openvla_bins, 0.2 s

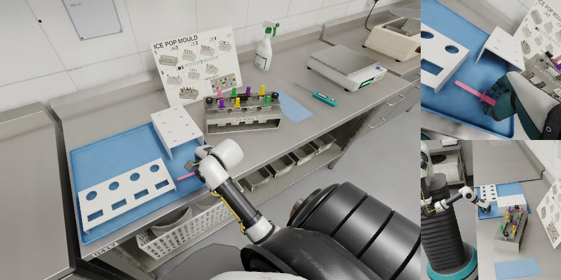R -35 107 754, -12 69 71, -42 -69 59, 16, tips 15 25 124, 15 69 126, 6 43 74, -10 40 66, -21 39 60. Base. Head -37 49. Camera 1557, 0 -66 -75

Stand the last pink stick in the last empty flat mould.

128 128 128 128 128 128 0 128 133 128 128 123 128 128 128 128 128 128 128 128 128 128 128 128 128 128 128
